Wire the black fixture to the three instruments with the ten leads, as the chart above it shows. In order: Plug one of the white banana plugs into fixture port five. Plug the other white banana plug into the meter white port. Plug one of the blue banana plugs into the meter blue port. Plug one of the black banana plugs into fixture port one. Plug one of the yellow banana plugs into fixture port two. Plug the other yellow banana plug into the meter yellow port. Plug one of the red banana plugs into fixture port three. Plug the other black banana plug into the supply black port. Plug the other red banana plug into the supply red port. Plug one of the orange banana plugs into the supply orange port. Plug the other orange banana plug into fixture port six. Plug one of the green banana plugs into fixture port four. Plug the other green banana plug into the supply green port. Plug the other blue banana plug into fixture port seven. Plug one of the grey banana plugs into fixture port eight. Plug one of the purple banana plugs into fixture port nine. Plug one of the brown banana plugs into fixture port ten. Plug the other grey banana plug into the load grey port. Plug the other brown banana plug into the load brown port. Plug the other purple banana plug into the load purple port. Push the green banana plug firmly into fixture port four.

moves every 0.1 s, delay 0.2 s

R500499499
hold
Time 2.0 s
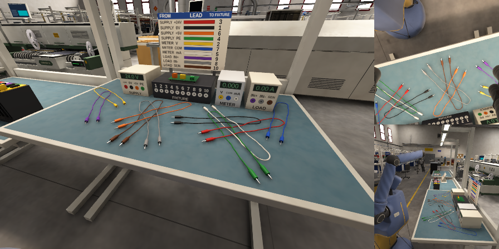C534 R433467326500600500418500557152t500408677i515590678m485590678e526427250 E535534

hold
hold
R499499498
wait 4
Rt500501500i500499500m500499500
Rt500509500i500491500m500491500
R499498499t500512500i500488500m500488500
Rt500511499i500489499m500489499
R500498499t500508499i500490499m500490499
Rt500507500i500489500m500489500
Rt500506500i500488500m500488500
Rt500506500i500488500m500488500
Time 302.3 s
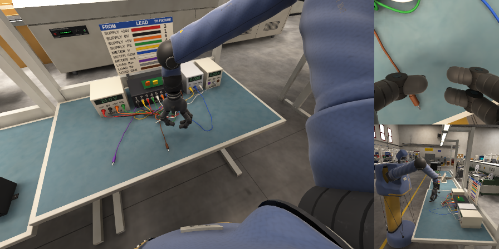C548 R480641374503600495600497500022t500477659i515522660m485521660e571502382 E485548

R482523476499485502500
R491522487499491501500e487516507
R497516495e494511504
R499508498500499501500
hold
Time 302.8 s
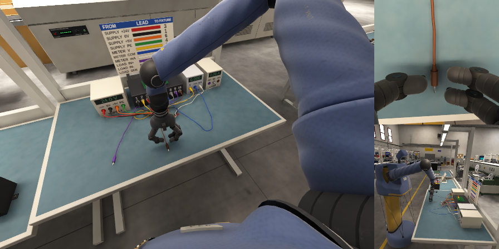C548 R471651361502600494596499529022t500477659i515522660m485521660e559508385 E485548

hold
hold
R499504499500498500500
R499509499500496499500
R499512499500496499500
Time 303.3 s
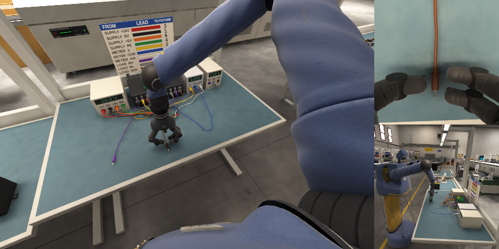C548 R471653361502600494595500530022t500477659i515522660m485521660e558509385 E485548

R499511499
R499506498
hold
hold
hold
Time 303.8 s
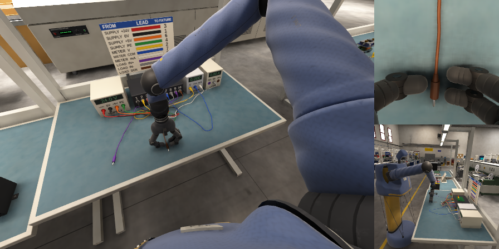C548 R470657360503600494594500533022t500477659i515522660m485521660e556512386 E485548

Rt500505500i500496500m500496500
Ri500495500
Rt500505500i500495500m500496500
Rt500503500i500495500m500496500
Rt500503500i500495500m500496500
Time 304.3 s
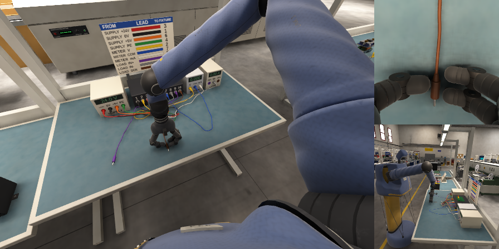C548 R470657360503600494594500533013t500482659i515517660m485517660e556512386 E485548

Rt500503500i500495500m500496500
Rt500503500i500495500m500496501
Rt500504500i500495500m500496501
Rt500501500i500495500m500500501
Rt500505496i500496497m500495496
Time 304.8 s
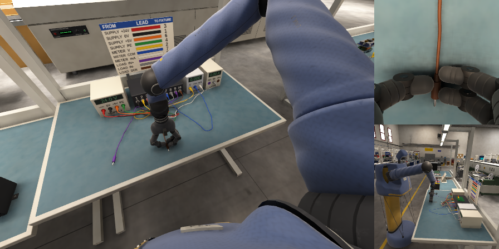C548 R470657360503600494594500533004t500485659i515511660m485513661e556512386 E485548

Rt500512491i500491493m500489492
Rt500517487i500487490m500485490
Rt500517488i500487491m500485491
Rt500518488i500485491m500484491
hold
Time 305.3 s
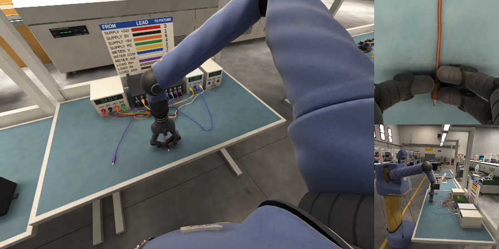C548 R470657360503600494594500533004t500485659i515510660m485513660e556512386 E485548

hold
R500491499
R500480499500501500500
R499466499500505500500e512479493
R501456501500510499500e514471489
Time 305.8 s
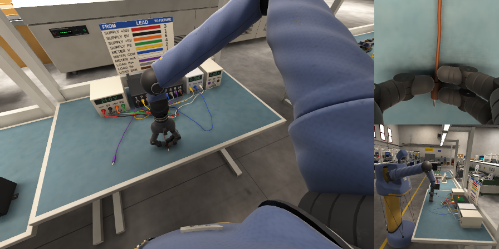C548 R471654360502600494594500533004t500485659i515510660m485513660e558509385 E485548

R506450507501516498500e521469487
R513452514500520498500e529474487
R523463525500523498500
R530477534500524498500
R536490540500526497500
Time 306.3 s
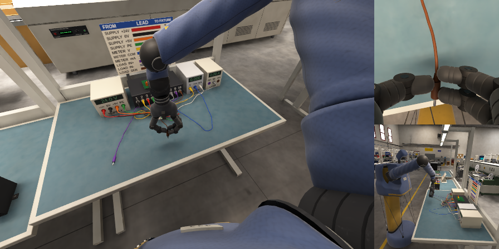C548 R478630369502600494600498499004t500485659i515510660m485513660e571495379 E485548

R537496541499528497500e537506494
R537499540499530497500
R536499539500531496500
R537499540500532496500
R537499540499533497500
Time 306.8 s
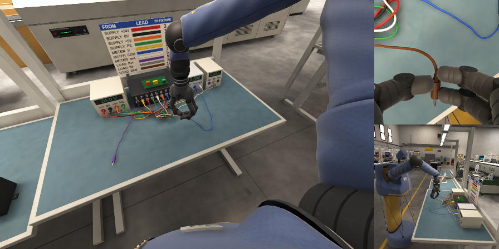C548 R498629391503599490585492447003t500485659i515510660m485513660e591499376 E485548

R538499540499534497500e529513495
R538499541499535497500e525512495
R537499540498535498500e523513495
R537499540498535498500
R537498540498535498500
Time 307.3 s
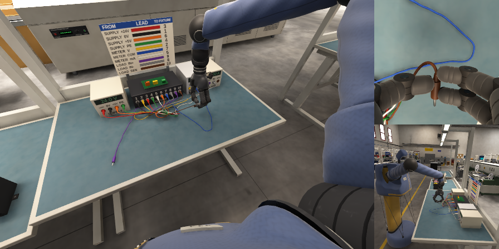C548 R518629413498599484535486408003t500485659i515510660m485513660e606505372 E485548

R537499540498534499500
R537499540498534499500
R538499540499534499500e516514496
R538499539499532500500
R538498539499531500500
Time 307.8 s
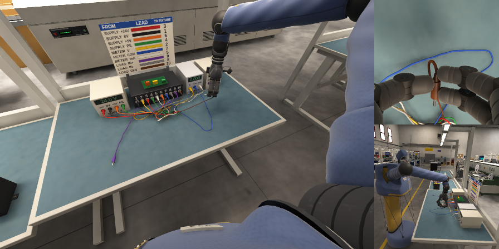C548 R537629433490598483479481404003t500485659i515510660m485513660e617513370 E485548

R538498540498531500500
R537499540499529501500t500519487i500486492
R536502541499527501500e502515503
R533505541500526501500e495513507
R524515542500524500500e488520512
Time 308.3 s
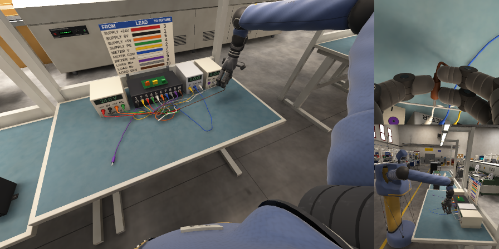C548 R557629455479597487432476430003t500486659i515510661m485513660e622521369 E485548

R516524540500521500500e482526516
R505530534501517500500
R497529526501513500500
R494522516501508500500
R494514508
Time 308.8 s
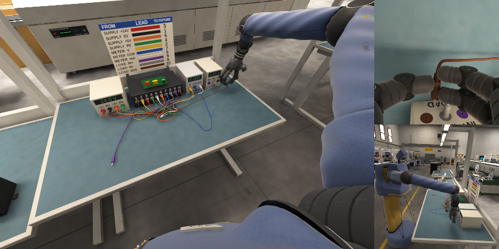C548 R564643476474596493412474461003t500486660i515510661m485513660e615532375 E485548

R496505503502501500500
hold
hold
hold
R495498503500499500500
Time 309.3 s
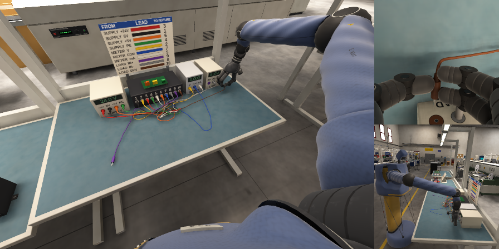C548 R563646478474596495411474462003t500486660i515510661m485513660e613535377 E485548

R491498508500498500500
R490498511
R492497511500499499500
R494497510500500499500
R495498509
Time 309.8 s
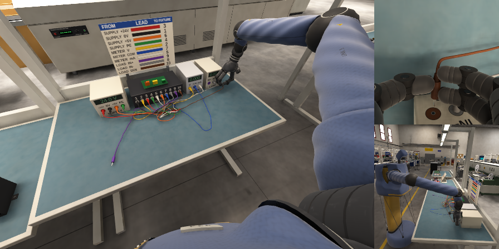C548 R560646482474596494412474461003t500486660i515510661m485513660e605536380 E485548

R496499508
R496498507
R495498507
R495498508
R494498509
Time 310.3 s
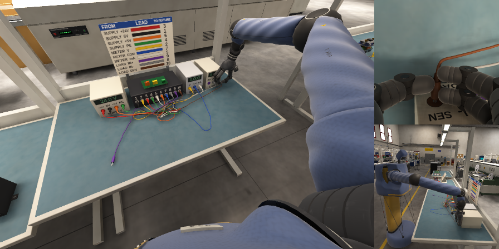C548 R557646487474596494412474461003t500486659i515510661m485513660e598537384 E485548

R494498510t500519487i500484490m500482491
R495498507
hold
R498498501
R500498498
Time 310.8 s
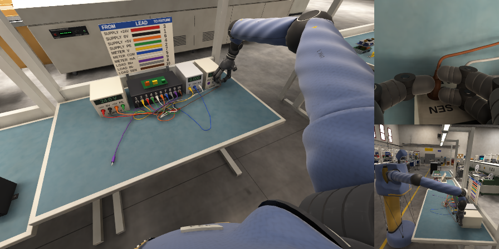C548 R556646490474596495412474460003t500486660i515510662m485513661e594538386 E485548

R500498497
hold
hold
hold
R499497498501500500500
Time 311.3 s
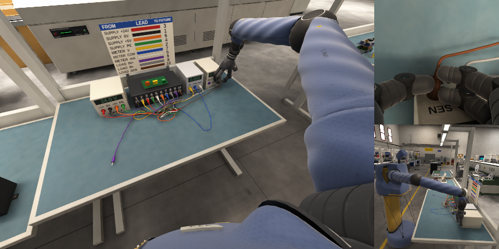C548 R557646489474596495412474460003t500486660i515510662m485513661e597537384 E485548

hold
hold
hold
hold
R499498498501500500500
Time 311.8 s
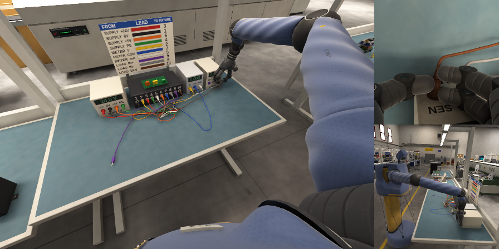C548 R557646489474596497412475459003t500486660i515510662m485513661e599537383 E485548

hold
hold
hold
R500497498499500500500t500520486i500483489
Rt500515490i500489492m500487493
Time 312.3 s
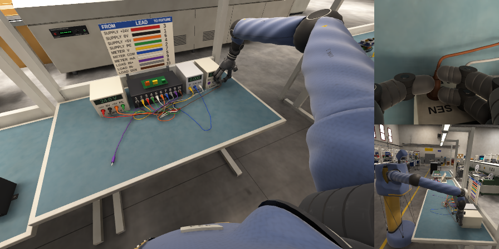C548 R557646489474596497412475459003t500486660i515510662m485513661e600537382 E485548

Rt500502496i500501496m500499496
Rt500493498i500510498m500507499
Rt500491499i500512499m500509499
R499497498t500491500i500511500m500509500
Ri500505500m500507500
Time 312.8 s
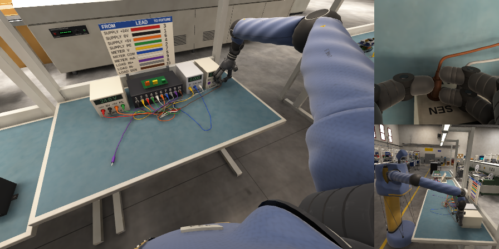C548 R557646489474596497412475459014t500481658i515517659m485517660e599537383 E485548

Rt500499500i500501500m500503500
R499498498m500500501
R502492496498501499500
R503484491497501499500
R497476482499498499500
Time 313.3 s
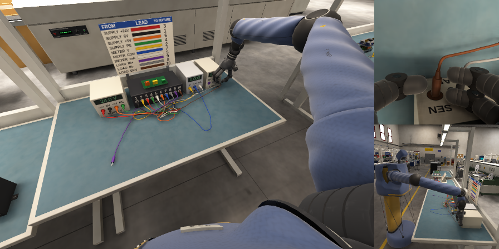C548 R558644488474596495412474460023t500477658i515522660m485522661e598537383 E485548

R490472471500494499500
R477477464500489499500m500499499
R466488460500487499500
R460496460500485499500
R458498461500483499500e496492500
